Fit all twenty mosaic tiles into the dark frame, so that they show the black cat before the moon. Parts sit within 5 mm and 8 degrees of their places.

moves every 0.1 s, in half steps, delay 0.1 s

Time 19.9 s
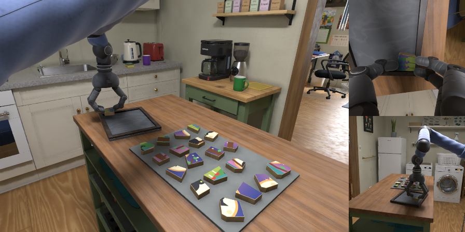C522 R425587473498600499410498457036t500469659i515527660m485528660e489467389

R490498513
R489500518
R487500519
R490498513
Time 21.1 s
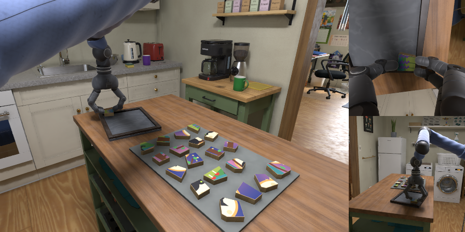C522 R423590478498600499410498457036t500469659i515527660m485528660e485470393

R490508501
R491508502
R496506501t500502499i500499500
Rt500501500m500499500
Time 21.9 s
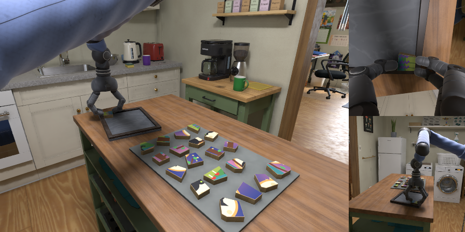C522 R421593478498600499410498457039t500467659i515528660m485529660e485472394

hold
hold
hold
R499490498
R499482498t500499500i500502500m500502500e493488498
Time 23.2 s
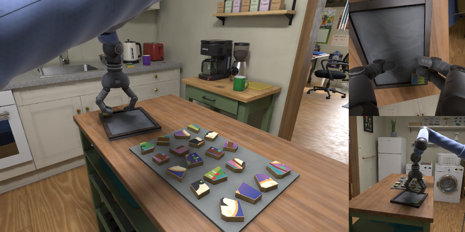C522 R441585462497600500405498470046t500465659i515534660m485534661e500466378

R592498419497520500500e574506414
R592498419497520500500e568504408
R590498421499520498500e563504407
R590498424499520498500e559506405
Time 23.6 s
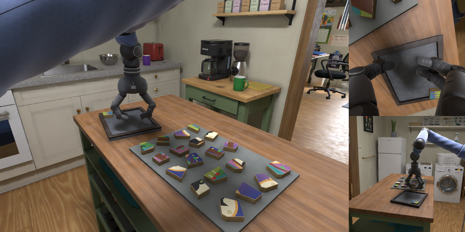C522 R462585444497600500401497485046t500465659i515534660m485534661e517466358

R591502422498520501500e556510402
R590504424498520501500e550512402
R575506434499516498500
R558508448499514498500
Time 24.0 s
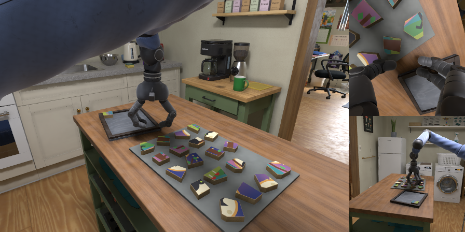C522 R482586427497600501400497500046t500465659i515534660m485534661e529467335

R540510466499510498500
R524512479499506498500
R509510489
R500506497
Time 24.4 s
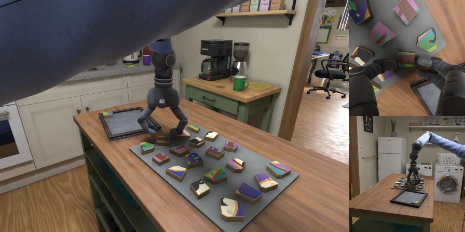C522 R490588420497600500400497506046t500465659i515534660m485534661e534470325

R497504500
hold
hold
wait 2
R496498501
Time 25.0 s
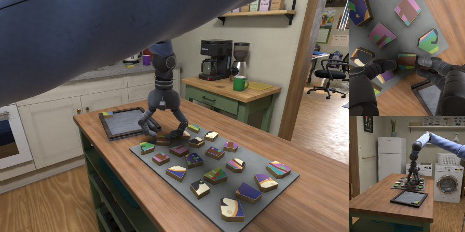C522 R490590420497600500400497506046t500465659i515534660m485534661e535471325

hold
R496498501
hold
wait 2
R497504503
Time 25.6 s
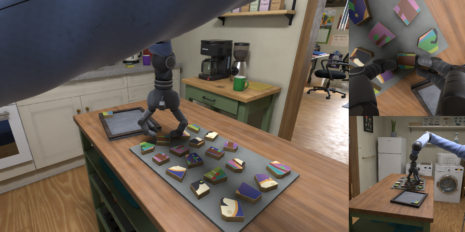C522 R490590420498600500400497506046t500465659i515534660m485534661e535471325

R498512504
R498514504
R498512501
R497508500e501504502
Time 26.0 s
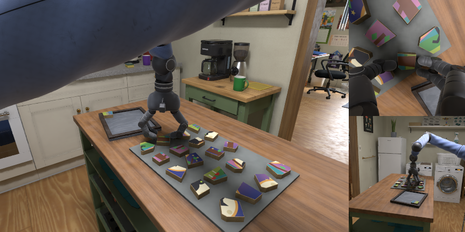C522 R490592421497600500400497506046t500465659i515534660m485534661e535472326

R496504498
hold
hold
R498498501t500503500i500495500m500495500
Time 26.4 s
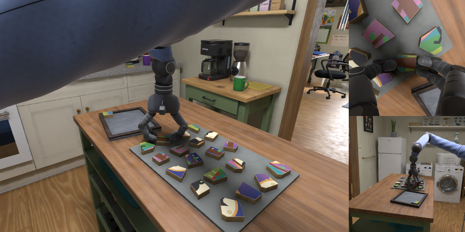C522 R490594421498600500400498506046t500465659i515534660m485534661e535473326

Rt500510500
Ri500495500m500494500
Rt500505500i500495500m500494500
Rt500499498i500498499m500498499
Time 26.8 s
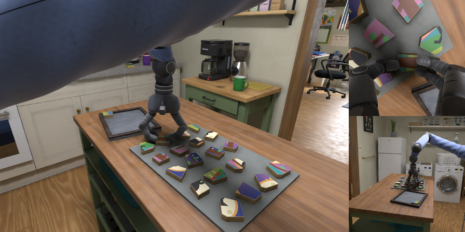C522 R490594421498600500400497506037t500471660i515531661m485530661e535473326

Rt500501497i500496498m500497498
Rt500504496i500496497m500496497
Ri500496498
Rt500506498
R497496500
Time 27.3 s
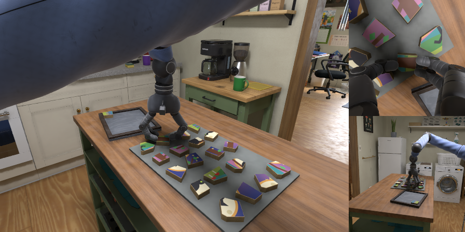C522 R490594421497600500400497506037t500469658i515529660m485529660e535473327

R497494500
R497490500
R497488500
hold
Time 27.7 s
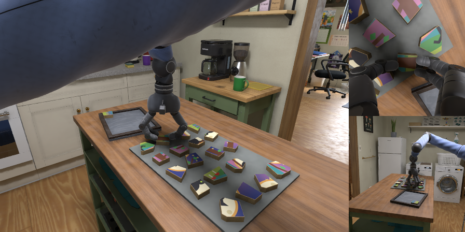C522 R490593421498600500400498506037t500469659i515529660m485529660e535472326

hold
hold
R485478505500496500500t500504498m500497499
R472462511500490500500t500504499i500497499
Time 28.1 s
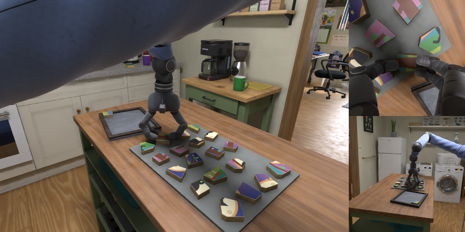C522 R490592421498600500400498506037t500469659i515529660m485529660e535472326

R452460517499484498500t500503499
R430470526499478498500m500498499e474476546
R406482535500470500500e465480564
R389490542500464500500i500498500e458484580
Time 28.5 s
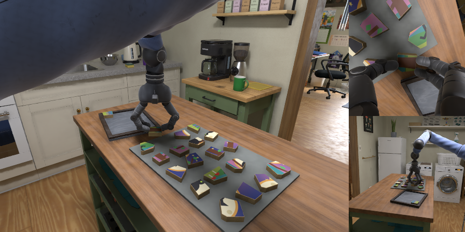C522 R478585425498600500400498492037t500469659i515529660m485529660e528465336

R380496544500460500500t500502499e453490590
R382498543500462500500e452492585
R402502536500468500500i500498499e456498574
R421504528500474500500m500499500e464502560
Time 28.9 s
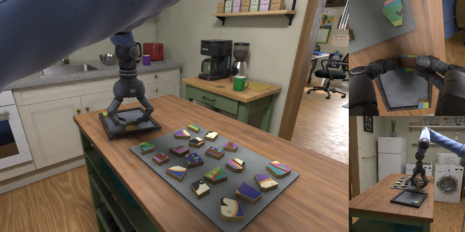C522 R456584434498600499406498467037t500469659i515529660m485529660e519463351

R445504518500482503500e477506538
R465506511500490503500
R484506506501494502500
R494506502
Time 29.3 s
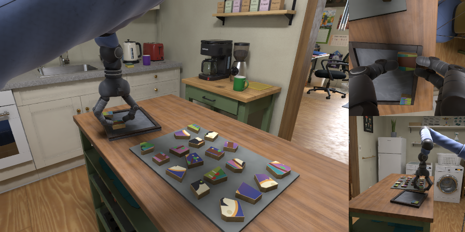C522 R444586438498600498411497454037t500469659i515529660m485529660e513463361

R497504500
R497502500
R497500500
hold
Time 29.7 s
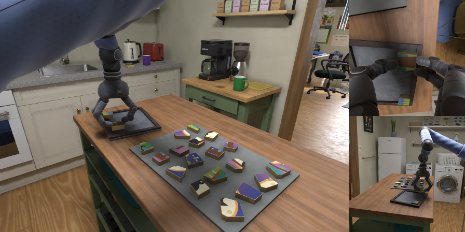C522 R443587438498600499412497453037t500469659i515529660m485529660e513464362

hold
hold
hold
R497500500
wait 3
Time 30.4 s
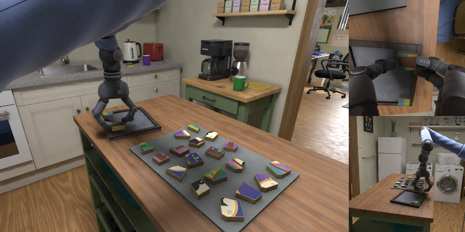C522 R443587438498600499412497453037t500469659i515529660m485529660e513464362

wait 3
R498502501
R498506501
R498510501
R498512501
R497510500
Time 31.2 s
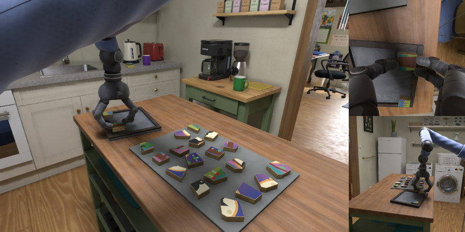C522 R444589439498600499412497453037t500469659i515529660m485529660e513465362

R496508498
R496506495
R494506492
R495508494
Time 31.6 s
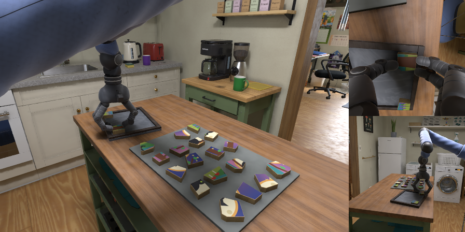C522 R443591438498600499412497453037t500469659i515529660m485529660e514467363

R496508498
Rt500501500i500499500
R497498500t500499500i500501500m500501500
Rt500498500i500503500m500503500
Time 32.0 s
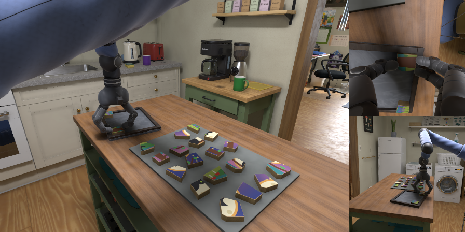C522 R443593437498600499412497453037t500469659i515529660m485529660e514468364

Rt500496500i500504500m500504500
Rt500497500
Rm500502500
hold
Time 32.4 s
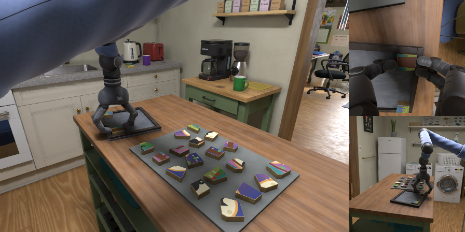C522 R443593437498600499412497453045t500465659i515533660m485533660e514468363

hold
R497490500
R500482500t500502500i500497500m500497500
R509474495500498500500t500499500i500499499m500498499
R522470489500496500500t500500499i500499499
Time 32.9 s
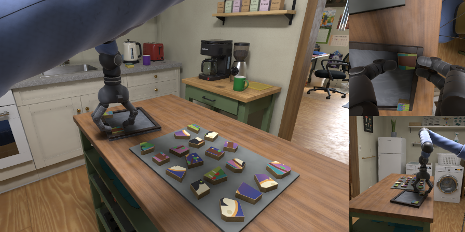C522 R444591437498600499412497453043t500466659i515532660m485532660e514467363

R544470481499494498500t500502500i500499500m500499500e518476456
R569476473499490498500t500503500
R592484463500486500500
R613492454500486500500e550498408
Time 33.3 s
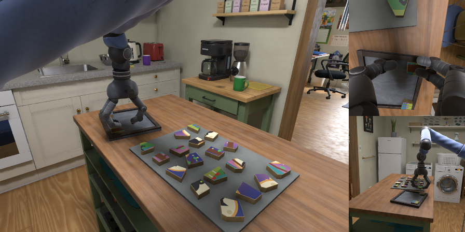C522 R456585432498600499415498447040t500468659i515531660m485531660e518462353

R619496451500484500500e544498407
R620498450499484498500e540502408
R619498451499484498500e535504412
R620496453500484497500e531504413
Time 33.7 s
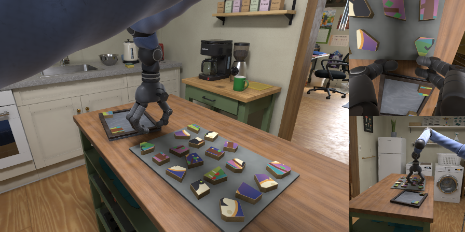C522 R483585421497600498422497437040t500468659i515531660m485530660e528462332

R622496452500484497500e527506417
R620500450499484498500e522508424
R619500451499484498500e519508429
R616502454500484497500e515508435
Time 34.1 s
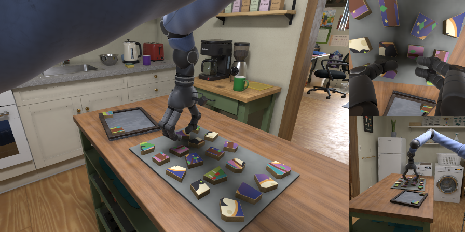C522 R510585411497600498431497428040t500468659i515531660m485530660e534463313

R601506459500486497500
R579508467500490497500
R551510480499494496500
R532510488497496497500
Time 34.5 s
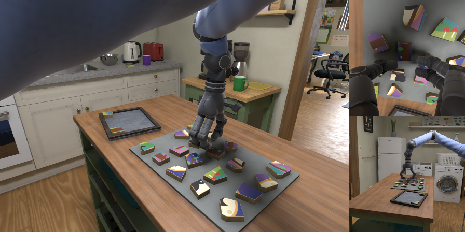C522 R531587402498600499438497422040t500468659i515531660m485530660e537465300

R513510494499498498500
R502506499
R497504500
hold
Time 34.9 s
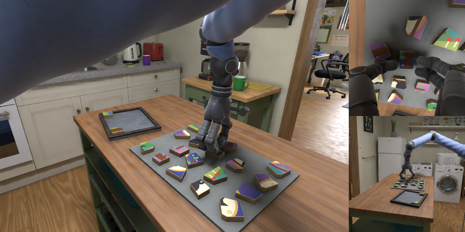C522 R534589401498600498439497421040t500468659i515531660m485530660e538466299

hold
R496498501
hold
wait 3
R497504500500498500500
